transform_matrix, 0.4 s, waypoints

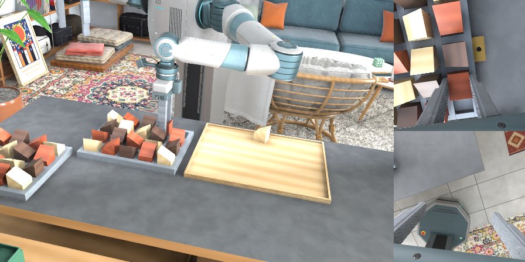R 514 -93 257, 0 0 -100, 0 -100 0, 128. L 512 356 39, 0 0 -100, -89 -45 0, 39. Base. Camera 1329 1114 620, -70 -54 -47, -64 77 7
right matrix: 1.000 0.000 -0.002 0.514 0.000 -1.000 -0.002 -0.093 -0.002 0.002 -1.000 0.257; gripper: 0.128
left matrix: 0.450 -0.893 0.001 0.512 -0.893 -0.450 -0.001 0.356 0.001 -0.001 -1.000 0.039; gripper: 0.039
base: 0.000 0.000 0.000

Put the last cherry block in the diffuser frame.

right matrix: 1.000 -0.001 -0.002 0.514 -0.001 -1.000 -0.001 -0.093 -0.002 0.001 -1.000 0.257
left matrix: 0.452 -0.892 0.002 0.512 -0.892 -0.452 -0.002 0.356 0.002 -0.001 -1.000 0.042; gripper: 0.054
base: 0.000 -0.001 0.000
